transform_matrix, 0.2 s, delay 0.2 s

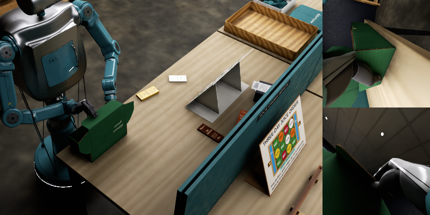R 461 -93 1033, 99 -9 -12, 12 0 99, 0, tips 15 39 124, 19 52 124, 5 53 126. L 444 60 824, 67 10 -73, -9 99 5, 4, tips 13 -38 123, 21 -56 124, 4 -57 124. Base. Camera 1402 -850 2300, -42 57 -71, 78 63 4
right matrix: 0.093 0.123 0.988 0.461 0.996 0.004 -0.094 -0.093 -0.016 0.992 -0.122 1.033; gripper: 0.000; thumb: 0.015 0.039 0.124; index: 0.019 0.052 0.124; middle: 0.005 0.053 0.126
left matrix: -0.735 -0.089 0.672 0.444 -0.031 0.995 0.098 0.060 -0.677 0.051 -0.734 0.824; gripper: 0.004; thumb: 0.013 -0.038 0.123; index: 0.021 -0.056 0.124; middle: 0.004 -0.057 0.124
base: 0.000 0.000 0.000

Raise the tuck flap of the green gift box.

right matrix: 0.038 0.213 0.976 0.464 0.999 -0.005 -0.037 -0.095 -0.003 0.977 -0.213 1.042; thumb: 0.016 0.038 0.124; index: 0.019 0.053 0.124
left matrix: -0.730 -0.091 0.678 0.444 -0.031 0.995 0.100 0.060 -0.683 0.052 -0.728 0.824; gripper: 0.000; thumb: 0.013 -0.037 0.123; index: 0.022 -0.057 0.124; middle: 0.004 -0.058 0.124
